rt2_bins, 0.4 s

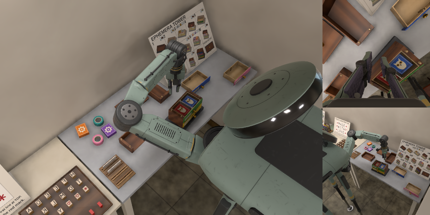R 608 -208 939, 0 0 -100, -74 -67 0, 20. Base. Camera 56 503 2005, 39 -44 -81, -74 -67 0

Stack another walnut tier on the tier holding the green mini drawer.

0 173 143 122 128 128 223 213 128 128 128
